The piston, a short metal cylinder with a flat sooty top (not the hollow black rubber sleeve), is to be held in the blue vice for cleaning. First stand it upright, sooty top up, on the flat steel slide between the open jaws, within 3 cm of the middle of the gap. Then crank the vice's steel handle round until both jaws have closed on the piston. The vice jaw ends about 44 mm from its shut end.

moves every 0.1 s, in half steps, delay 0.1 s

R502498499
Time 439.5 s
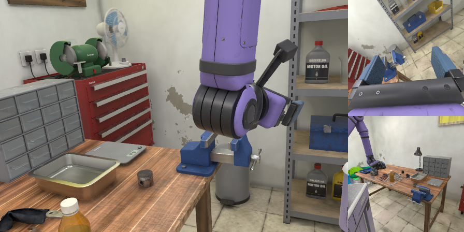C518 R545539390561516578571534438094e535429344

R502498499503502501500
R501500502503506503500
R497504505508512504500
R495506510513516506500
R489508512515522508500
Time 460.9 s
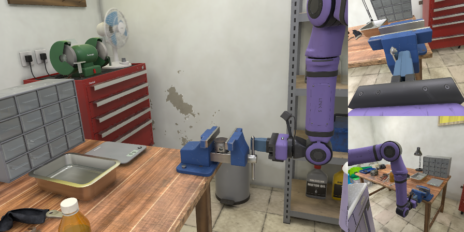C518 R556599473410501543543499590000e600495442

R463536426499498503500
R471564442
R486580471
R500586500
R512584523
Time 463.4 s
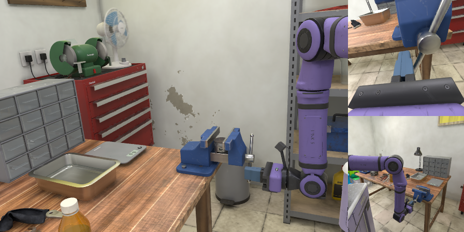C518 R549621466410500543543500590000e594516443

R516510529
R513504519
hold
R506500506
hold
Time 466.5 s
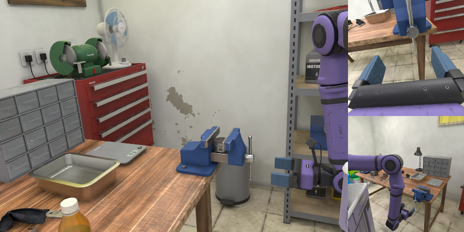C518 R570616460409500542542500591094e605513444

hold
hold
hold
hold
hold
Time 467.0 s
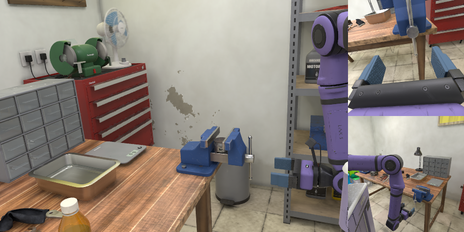C518 R570616460409500542542500591094e605513444

hold
hold
hold
hold
hold
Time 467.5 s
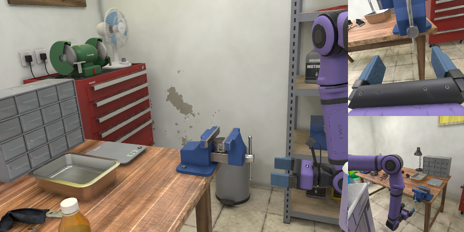C518 R570616460409500542542500591094e605513444

done
